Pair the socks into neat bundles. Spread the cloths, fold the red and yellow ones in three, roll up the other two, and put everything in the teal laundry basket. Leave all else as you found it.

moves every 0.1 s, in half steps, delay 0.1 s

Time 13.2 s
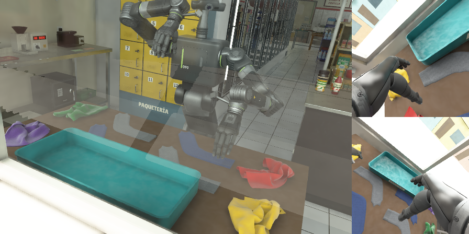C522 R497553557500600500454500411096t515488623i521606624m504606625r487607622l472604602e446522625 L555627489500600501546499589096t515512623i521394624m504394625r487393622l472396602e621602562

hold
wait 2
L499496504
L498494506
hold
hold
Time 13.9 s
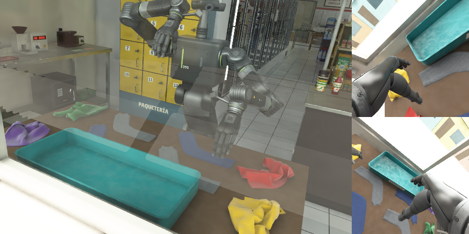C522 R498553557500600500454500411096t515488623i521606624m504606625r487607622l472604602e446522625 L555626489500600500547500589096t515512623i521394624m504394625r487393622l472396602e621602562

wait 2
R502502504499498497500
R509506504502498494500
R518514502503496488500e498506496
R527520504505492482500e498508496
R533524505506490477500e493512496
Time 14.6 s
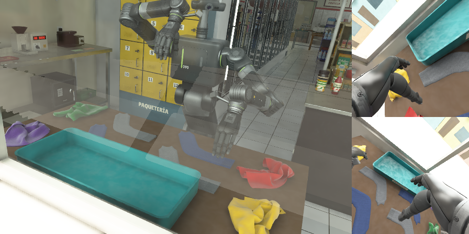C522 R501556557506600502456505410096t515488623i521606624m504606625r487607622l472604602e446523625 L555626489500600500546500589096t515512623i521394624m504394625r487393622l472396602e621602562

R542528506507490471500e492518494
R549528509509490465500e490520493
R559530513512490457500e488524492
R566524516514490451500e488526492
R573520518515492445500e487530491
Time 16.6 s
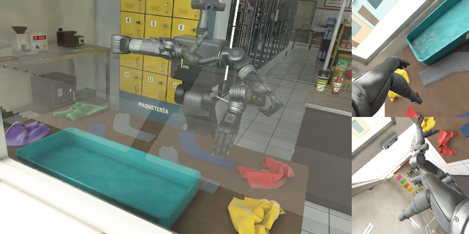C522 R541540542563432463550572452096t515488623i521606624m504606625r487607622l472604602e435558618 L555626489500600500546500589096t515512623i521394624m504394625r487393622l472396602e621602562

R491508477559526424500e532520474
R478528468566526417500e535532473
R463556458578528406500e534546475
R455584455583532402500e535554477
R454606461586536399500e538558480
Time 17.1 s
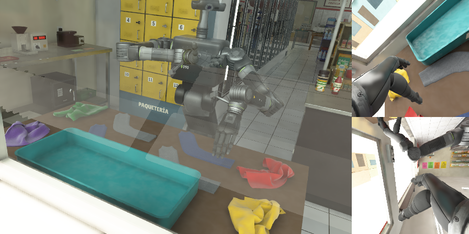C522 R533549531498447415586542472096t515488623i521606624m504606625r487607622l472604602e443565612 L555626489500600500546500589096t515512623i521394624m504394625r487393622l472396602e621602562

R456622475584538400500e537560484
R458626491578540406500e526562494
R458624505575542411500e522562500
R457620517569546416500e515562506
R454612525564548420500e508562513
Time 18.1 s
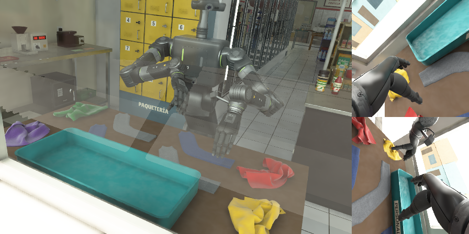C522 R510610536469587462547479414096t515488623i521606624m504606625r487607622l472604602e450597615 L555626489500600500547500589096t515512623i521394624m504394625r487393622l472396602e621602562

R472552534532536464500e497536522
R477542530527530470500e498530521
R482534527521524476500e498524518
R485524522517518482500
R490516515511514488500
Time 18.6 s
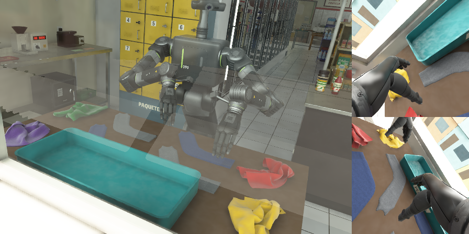C522 R504625546496600496513496401096t515488623i521606624m504606625r487607622l472604602e449606621 L555626489500600500546500589096t515512623i521394624m504394625r487393622l472396602e621602562

R493506510506508494500
R498500506
hold
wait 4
R499496504
hold
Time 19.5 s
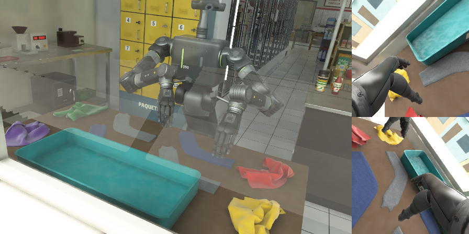C522 R503627547500600500508500400096t515488623i521606624m504606625r487607622l472604602e449608623 L555626489500600500546500589096t515512623i521394624m504394625r487393622l472396602e621602562

hold
L499498502m500501500r500501500
R499506502t500506501i500494501m500494500r500494500l500496502 L497504498t500494501i500506501m500506500r500506500l500504502
R500514500t500511501i500489501m500488500r500488500l500491504 L492512494t500489501i500511501m500512500r500512500l500509504
R502526497t500512501i500488501m500488500r500488500 L488524489t500488501i500512501m500512500r500512500
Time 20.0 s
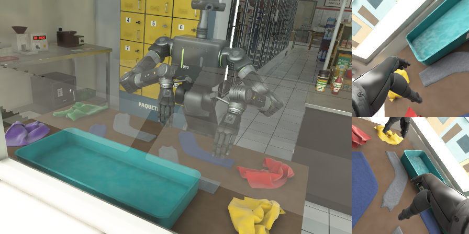C522 R503627547500600500508500400095t515492624i521601625m504603625r488603622l472602604e449608623 L555627489500600500546500589095t515508624i521399625m504398625r488397622l472398604e620602562

R503532495t500513500i500488500m500488500r500488500 L486532485t500488500i500512500m500512500r500512500
R505536496t500512500i500489500m500488500r500488500l501495503 L487536487t500488500i500511500m500512500r500512500l501505503
R504538498t500512500i500489500m500488500r500488500l501490503 L489536488t500488500i500511500m500512500r500512500l501510503
R503540499t500502500i500499500m500497500r500495500l500490503 L490538490t500498500i500499500m500501500r500506500l501510503
R501538498t500510500i500496500m500499500r500496500l500491501 L491538492t500490500i500504500m500502500r500505500l500510501
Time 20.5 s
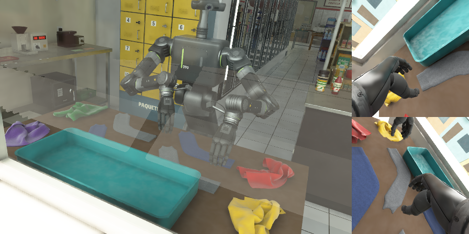C522 R504637546500600500508500400057t515511624i521583626m504583625r488583622l473589609e450612625 L552637485500600501547500589057t515489624i521417626m504417625r488417622l473411609e616605562

R501540498t500501500i500498500m500498500l500498500 L494540494t500499500i500502500m500503500r500502500l500502500
R503540499t500503500i500495500m500495500r500496500l500496500 L496540495t500497500i500504500m500505500r500503500l500504500
R502540501t500501500i500496500m500495500 L496538495m500502500
R501540503t500511499i500495500m500498500 L495538497t501485498i500508499m500503499
R499536502t501524495i500488498m500495498 L496536499t500499500i500502500m500502500
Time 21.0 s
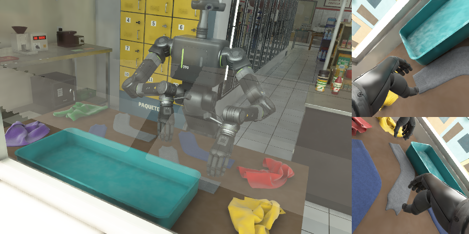C522 R505648545500600500508500400048t515515625i521578626m504579625r488579622l472581609e452616627 L551648482500600501547500589051t515486624i521419626m504420625r488421622l473419609e613609563

R499532502t500499500i500500499m500499500 L497532501498498499500t500494499i500504499m500504499
R499522502i500504500 L500524500t499506500i500499500m500501500
R499516502 L499516502t500504500
hold
hold
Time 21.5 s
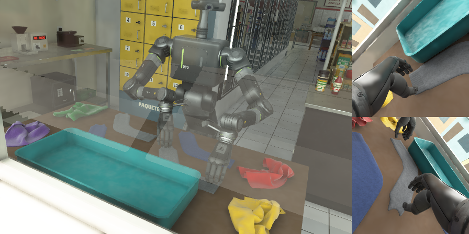C522 R505655545500600500508500400046t515517624i521578625m504578625r488578622l472581609e453619630 L550655482500600500546500589045t515483624i521423625m504423625r488421622l473420609e611611564

hold
R501498503 L501498503
R501502503 L501502503
R501508503499500497500 L501506503
R499510502 L499508502
R499510502e498498499 L499510502
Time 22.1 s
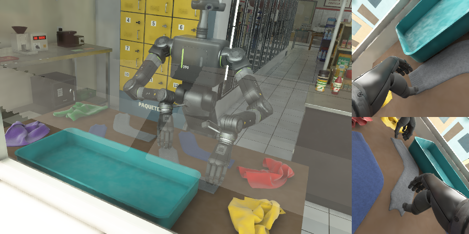C522 R505656545501600500508500400046t515516624i521578625m504578625r488578622l472581609e453620630 L550656482500600500546500589046t515484624i521423625m504423625r488421622l473420609e611612564

R499508502 L499510502
R499508502 L501508503
R499510502 L501508503499502502500
R501510503 L501508503
R501510503 L499508502500500500500
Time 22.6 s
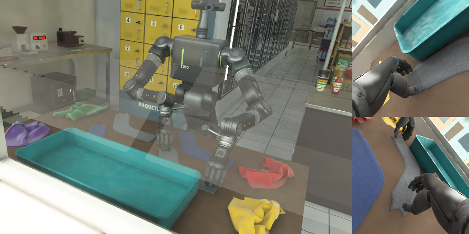C522 R505659545501600500508500400046t515516624i521578625m504578625r488578622l472581609e453620630 L550659482500600500547500589046t515484624i521423625m504423625r488421622l473420609e611613565

R501510503 L499508502
R499510502 L499508502
R499510502 L499510502
R499510502500502500500 L498510503
R501510503 L498508503
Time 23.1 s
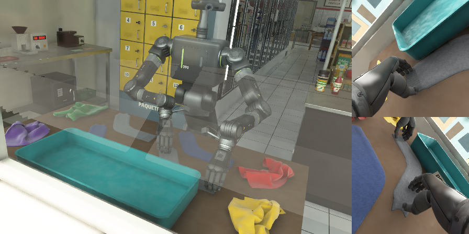C522 R505663545501600500508500400046t515516624i521578625m504578625r488578622l472581609e454621631 L550663482500600500546500589046t515484624i521423625m504423625r488421622l473420609e610614565

R501508503 L499508502
R499496502 L501496503
R499496502 Lm500499501
Rt500499500 L499498502
hold
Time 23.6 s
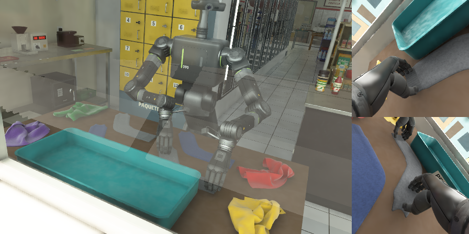C522 R505663544501600500507500400046t515516624i521578625m504578625r488578622l472581609e454621631 L550663482500600500546500589047t515485624i521423625m504423625r488421622l473420609e610614565

Li500499500
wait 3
R501502503497498501500 L499500502499500502500m500499500
R499504504 L499502502
R499506504497498501500 L501502503497500501500
R499506502497500501500 L499504504497500501500
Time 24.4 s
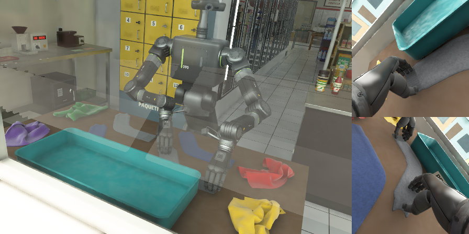C522 R505663545500600499508499400047t515516624i521578625m504578625r488578622l472581609e454622632 L550663482499600499546501589047t515485624i521422625m504423625r488421622l473420609e610614566

hold
hold
R498508503 L499506502t500500501
R498506503
Rt501501500
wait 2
Rt501503500i500496500m500496500r500496500l500497500 Lt500496500i500504500m500504500r500504500l500502500
Rt501504500i500495500m500495500r500495500l500496500 Lt500495500i500505500m500505500r500505500l500504500
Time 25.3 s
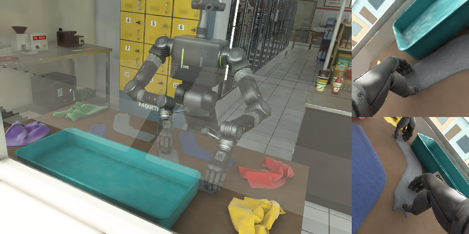C522 R505663545500600498508498400047t515516624i521578625m504578625r488578622l472581609e454622632 L550663482499600498546502589047t515484625i521422625m504422625r488421622l473420609e610614566

Rm500495500r500495500l500496500 L501506503m500505500r500505500
Rt500504500i500495500m500495500r500495500l500496500 Lt501495500i500504500m500505500r500505500l500504500
Rt500504500i500495500m500495500r500495500l500496500 Lt501495500i500504500m500505500r500505500l500504500
Ri500495500m500495500r500495500l500496500 Lt500495500i500504500m500505500r500505500l500504500
Rt500504500i500495500m500495500r500495500l500495500 Lt500494500i500504500m500505500r500505500l500504500
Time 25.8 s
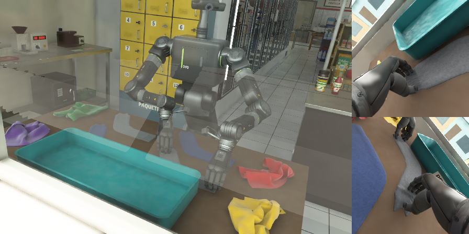C522 R506663545500600498508498400037t515519624i521571625m504571625r488571622l472574609e454622632 L550663482499600498546502589037t515481625i521429625m504430625r488429622l473425609e610614566

Rt501504500i500495500m500495500r500495500l500495500 Lt500494499i500504500m500505500r500505500l500504500
Rt501504500i500495500m500495500r500495500l500495500 Lt500494499i500504500m500505500r500505500l500505500
R497508501t500504500i500495500m500495500r500495500l500495500 Lt500494500i500504500m500505500r500505500l500505500
Rt500504500i500495500m500495500r500495500l500494500 Li500504500m500505500r500505500l500505500
Rt500505500i500495500m500495500r500495500l501494500 Lt500496500i500504500m500505500r500505500l500505500
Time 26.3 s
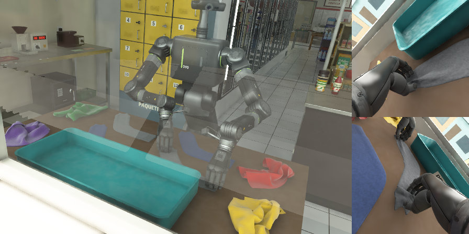C522 R506663545500600498508497400026t515523624i521563625m504563625r488563622l472567609e454622632 L550663482499600498546502589023t515474624i521435625m504437625r488437622l472432610e610614566

R496506502t501505500i500495500m500495500r500494500l501494500 Lt500494500i500504500m500505500r500505500l500506500
Rt501505500i500495500m500495500r500494500l500494500 Li500504500m500505500r500505500l500506500
Rt500505500i500495500m500495500r500494500l500494500 Lt500494500i500504500m500505500r500505500l500506500
Rt500505500i500494500m500495500r500494500l500494500 Lt500494500i500504500m500505500r500505500l500506500
Rt500505500i500494500m500495500r500494500l500494500 Lt500494500i500504500m500505500r500506500l500506500
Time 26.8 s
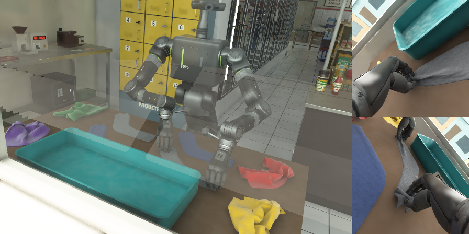C522 R506663544500600497508497400012t515528624i521556626m504556626r488554622l472557610e454622632 L550663482499600498546503589010t515468625i521442625m504445625r488445622l472441610e610614566

R498508503500500500500t500505500i500494499m500494500r500495499l500494500 Lt500494500i500504500m500505500r500506500l500506500
Rt500506500i500494498m500494499 Lt500493499i500505500m500506499r500505500l501506500
Rt500506500m500494500 Lt500494499i500505500m500505499
Rt500507500r500499500 Lt500497499i500506499m500502499
Rt501512496i499495498m500497498 Li500506499
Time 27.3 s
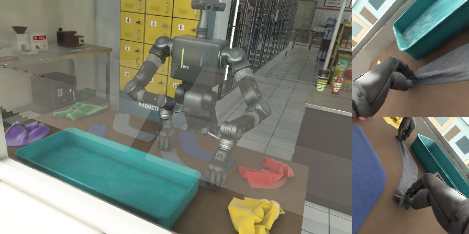C522 R506663544500600497508497400001t515533625i521549625m504550626r488548621l472549610e454622632 L550663482498600498546503589001t515465625i521447626m504450626r488453622l472450610e610614566

R495508504t503526490i498487495m501493496 Lt501485496i499506498m500504498
Rt505538481i498480490m501489493 Lt503472489i499512494m501508496
Rt506538481i499478490m501488494 Lt505460480i498518491m501512494
Lt505459479i498519490m501512494
hold
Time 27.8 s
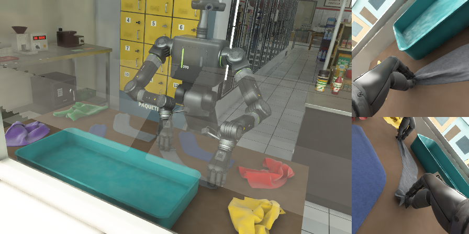C522 R506663545500600497508497400000t514536625i520549625m505548625r487547621l472549610e454622632 L550663482498600498546503589000t515464625i522451625m505451626r488453622l473451610e610614566

Rt506538481
hold
R496508502
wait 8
R498494496 L501494503
R498480489 L501478503
R500460483 L501458506
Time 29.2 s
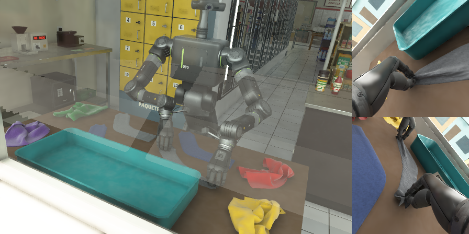C522 R506662544500600497508497400000t513537624i521548625m503549626r487547621l472549610e454622632 L550662482499600498546502589000t516463625i521449626m507450627r488453622l473451610e611614566

R500444486 L502442508
R498438499 L502436516
R492438512 L495438521
R484440523 L488438528
R481440531 L482438534
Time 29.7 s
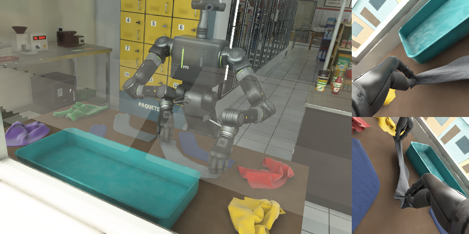C522 R505649543500600497508497400000t513537624i521548625m503549626r487547621l472549610e453618628 L550648485499600498546503589000t516463625i521449626m508450627r488453622l473451610e614611565

R478442540 L475438541
R473444547e461482515 L471444546
R468452551 L466452550
R466458550 L465458549
R468472548 L463472547
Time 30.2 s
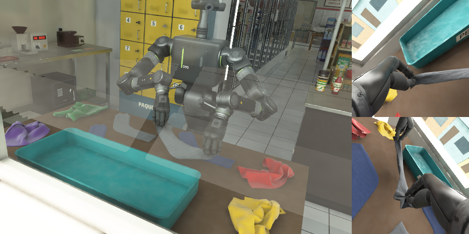C522 R498635553500600497508497400000t513537624i521548625m503549626r487547621l472549610e444614632 L543634496499600497546503589000t516463625i521449626m508450627r488453622l473451610e616609564

R467482545 L465482544
R466492542 L464492543
R468496541 L465496541
R466498540 L465498541
R465498541 L465496541
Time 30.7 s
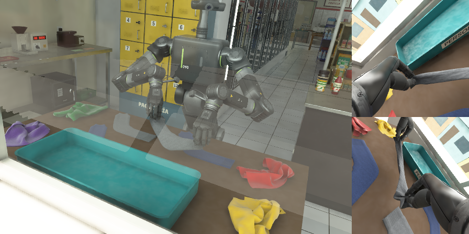C522 R490632564500600497508497400000t513537624i521548625m503549626r487547621l472549610e436613641 L534631507499600498546503589000t516463625i521449626m508450627r488453622l473451610e612611564

R463498540 L462498542
R462496542 L461498544
R462498542 L459498542
R460498541 L459496542
R459498542 L459496542
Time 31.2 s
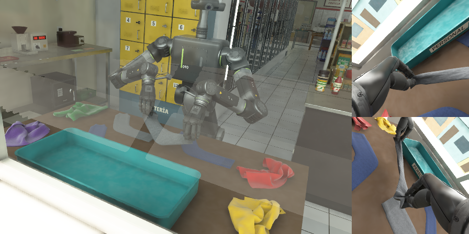C522 R480632575500600497508497400000t513537624i521548625m503549626r487547621l472549610e428612653 L524631517499600498546503589000t516463625i521449626m508450627r488453622l473451610e606614565

R459496542 L458498544e469506496
R458498544 L458498544
R456498543e469472564 L456498543
R455498542 L454498544
R455498542 L454498544
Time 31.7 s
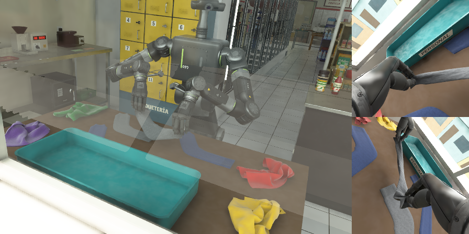C522 R469631586500600497508497400000t513537624i521548625m503549626r487547621l472549610e420608668 L513631528499600498546503589000t516463625i521449626m508450627r488453622l473451610e597617564

R454498544 L454498544
R451498544 L454496544
R451498544 L451496544
R451498544 L451498544
R449498543 L451500544
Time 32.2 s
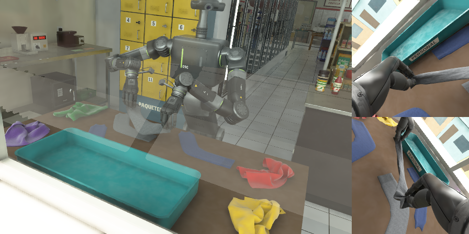C522 R456631597500600497508497400000t513537624i521548625m503549626r487547621l472549610e414598687 L500631540499600498546503589000t516463625i521449626m508450627r488453622l473451610e584619566

R449498543 L451500544
R448498542 L448498545e449492504
R446498543 L446496543e453476490
R444498544 L444498544e454466483
R444498544 L444500544e450472492
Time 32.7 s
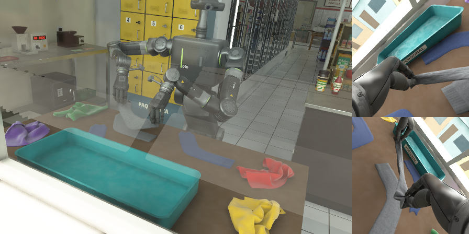C522 R442631608500600497508497400000t513537624i521548625m503549626r487547621l472549610e413580706 L486631552499600498546503589000t516463625i521449626m508450627r488453622l473451610e571617567

R441498545 L444498544e444484508
R442498543 L444498544e442492518
R446498541 L446498541
R452500535 L453498534
R463498526 L465498527e462490513
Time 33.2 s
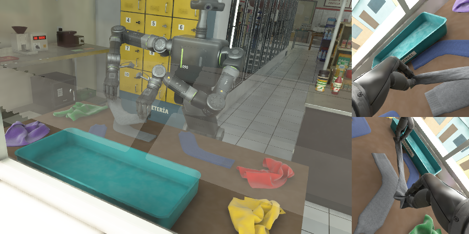C522 R427631620500600497508497400000t513537624i521548625m503549626r487547621l472549610e417558717 L471631563499600498546503589000t516463625i521449626m508450627r488453622l473451610e557613569

R476498518 L478498519e475486505
R489498509 L490498508e488490499
hold
hold
hold
L502498501
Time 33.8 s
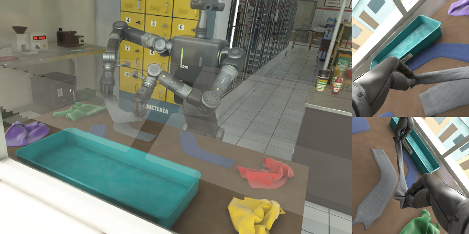C522 R422631623500600497508497400000t513537624i521548625m503549626r487547621l472549610e419552719 L466631566499600498546503589000t516463625i521449626m508450627r488453622l473451610e551611570

hold
R504498498 L503500499
R505498496
R505498496 L504500498
hold
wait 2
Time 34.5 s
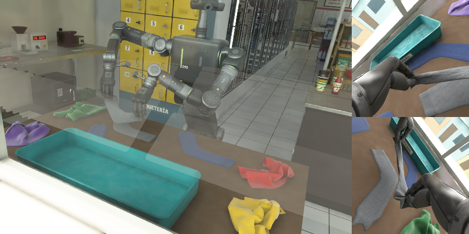C522 R422631623500600497508497400000t513537624i521548625m503549626r487547621l472549610e418552719 L467631566499600498546503589000t516463625i521449626m508450627r488453622l473451610e551611570

hold
R503506499 L503506499
R503516499 L503514499
R503526499 L503526499
R506532499 L503530499
R506534499 L503534499
R507532500 L504534501
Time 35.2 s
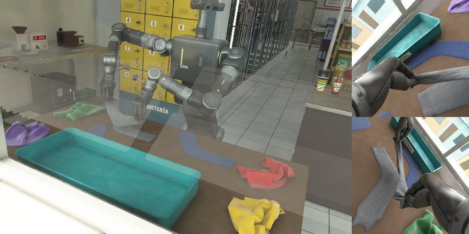C522 R422636623500600497508497400000t513538624i521548625m503549626r487547621l472549610e417555718 L467636566499600498546503589000t516463625i521449626m508450627r488453622l473451610e553613571

R509532501 L508532503
R511532505 L509530504
R514530507 L513530506
R516530508 L515530510
R519530511 L520532513
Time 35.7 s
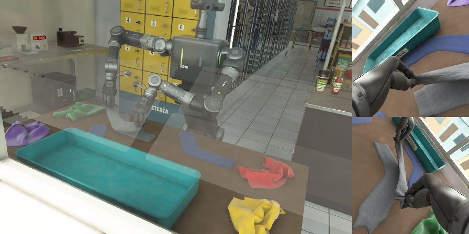C522 R424645624500600497508497400000t513538624i521548625m503549626r487547621l472549610e416560716 L468645567499600498546503589000t516463625i521449626m508450627r488453622l473451610e556617573

R523530513 L521530512
R523526513 L523528513e519512503
R520526513 L520526513e519510501
R520526513 L522526515
R522524515 L522526515
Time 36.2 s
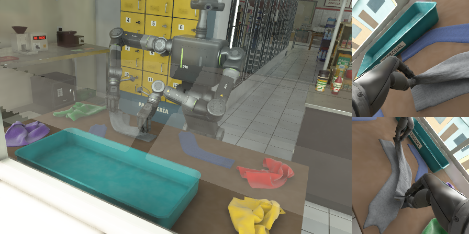C522 R429653627500600497508497400000t513538624i521548625m503549626r487547621l472549610e416563716 L473653570499600498546503589000t516463625i521449626m508450627r488453622l473451610e561621574

R524522514 L524524514
R526522515 L524522514
R524520514 L523518513
R521516512 L521516512
R516512508 L517512511
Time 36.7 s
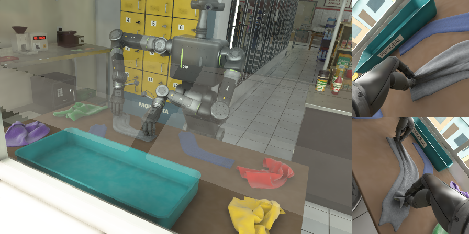C522 R435660631500600497508497400000t513538624i521548625m503549626r487547621l472549610e416565716 L479659574499600497546503589000t516463625i521449626m508450627r488453622l473451610e567625576

R512508508 L512508508
hold
R504500501
hold
hold
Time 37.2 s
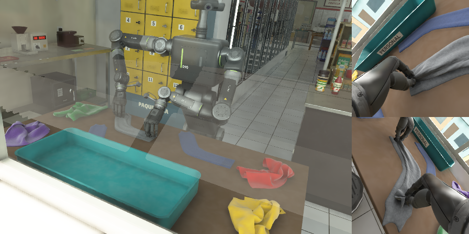C522 R437662633500600497508497400000t513538624i521548625m503549626r487547621l472549610e416566716 L481661576499600498546503589000t515463625i521449626m508450627r488453622l473451610e569627577

hold
hold
L502500497
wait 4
R501498503t506532485i498483492m501492495r500503501l499502500 Lt504466483i498516492m497511494r500497500l499497500
R501498506t503511495i500504500m500507499r499512502l498511501 Lt501488494i500499498m497496498r499486502l497490501
R500498507t502485500i500523501m500522500r498531502l499524501 Lt500514500i499482501m498480501r499475502l498477501
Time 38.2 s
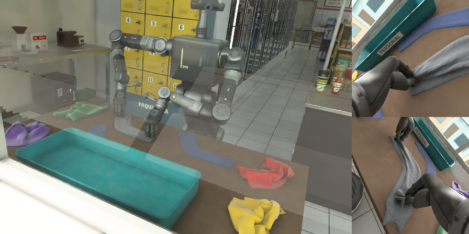C522 R437662633500600497508497400000t513538624i521549625m503549626r487549622l472550610e416566716 L481661576499600498546503589000t516461624i523448626m504450626r488451622l472450610e569627577

R500500507t502475501i500529501m500529500r499531501l501527500 Lt499526500i499477500m500469501r500476500l501471499
R500500507t501473501i499522499m501523500r501518498 L503500499t500529501i498480499m501476499
R500498507t500481500i500512499r502506498l502509499 Lt500515500i499486499m501488498r501492498l502490499
R501498506t500488499m501503500l501505499 L502500501i499494500m501498499r500494499l501497500
R501498506 Ll500499500
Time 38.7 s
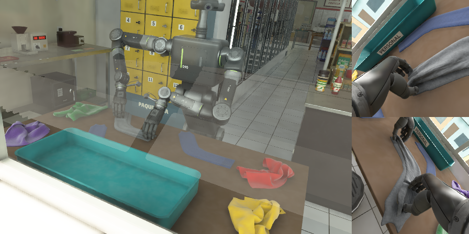C522 R437662635500600497508497400052t515512624i521578625m504580625r487579622l472580610e416564716 L481662576499600498546503589051t515486624i521422625m504420625r487424622l472419609e569627577

R500500507 Lt500499500
R500498507t500499500
R500498507t500506501i500498500m500499500r500496500l500496500
R503498507t500513500i500495499m500498499r500494500l500494500
R503500507t501517499i500493499m500496499
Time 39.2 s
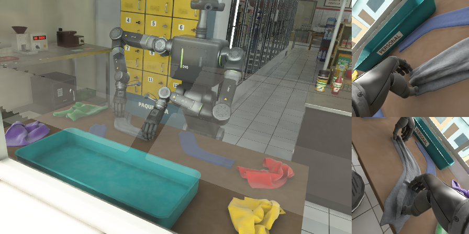C522 R436662637500600497508497400052t515511624i521578625m504579625r488578622l473580609e416562717 L481662576499600498546503589050t515486624i521421626m504421625r487420622l472418609e569627577

R501500506t501514498i500493499m500496499r500496500l500496500
R498498506t500507499i500496500m500496500r500496500l500495500 L502500501
R498498506t500501500m500496500r500495500l500494500
Rt499498501r500495500
Rt500497501r500496500l500497500
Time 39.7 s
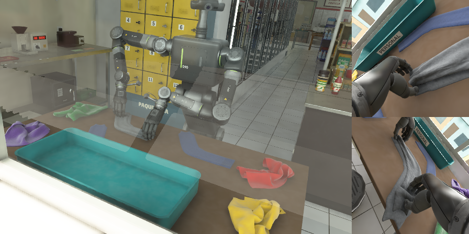C522 R436662639500600497508497400031t516526623i521571625m504573625r488571622l472572609e417561718 L481662576499600498546503589050t515486624i521421626m504421625r487420622l472418609e569627577

Ri500499501m500499501l500497500
Rr500498500
R503496499t500498500m500499500 L501496498
R503490499t500499500i500499500m500498500r500498500l500498500 L501488498
R501482498 L504478498
R501472498 L504466498
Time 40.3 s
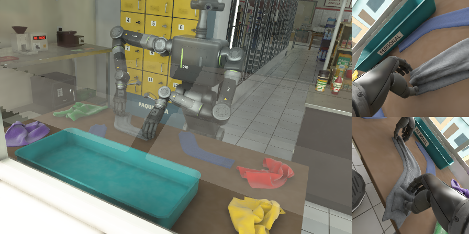C522 R436661639500600497508497400033t515522624i521570626m504570625r488565622l472567609e417560718 L481660576499600498546503589050t515486624i521421626m504421625r487420622l472418609e569627577

R502464497t500495501i500507500m500506500r500510500l500512500 L504456498
R501464498t500492501i500510500m500510500r500514500l500514500 L502456497e489484488
R501468498i500508500r500513499l500512500 L504460498e489484488
R501474498m500504500 L504470498
R502482497r500502500l500502500 L501480498
